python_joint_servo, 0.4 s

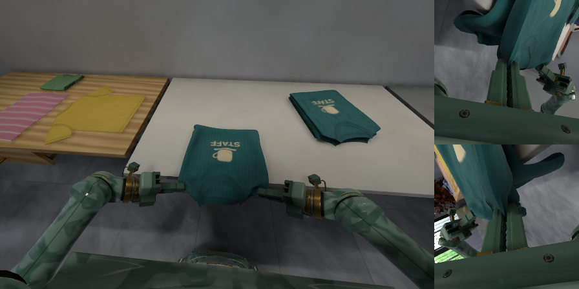R joints -5 51 -18 136 85 -52 -115, 339 -122 37, 30 81 -51, -17 -48 -86, 4. L joints -13 33 0 136 94 -76 -118, 336 141 37, 31 -80 -52, 16 -49 86, 3. Torso joints 279. Base. Camera 165 6 488, 62 5 -78, 8 -100 0
right.servo_j([-0.081, 0.885, -0.315, 2.373, 1.487, -0.906, -2.000])
right.gripper.move(0.004)
left.servo_j([-0.224, 0.571, -0.006, 2.380, 1.644, -1.324, -2.060])
left.gripper.move(0.003)
torso.move(0.279)
base.move(0.000, 0.000, 0.000)

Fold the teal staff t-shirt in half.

right.servo_j([-0.107, 0.870, -0.316, 2.355, 1.472, -0.879, -2.049])
right.gripper.move(0.001)
left.servo_j([-0.249, 0.548, -0.006, 2.364, 1.623, -1.302, -2.115])
left.gripper.move(0.000)
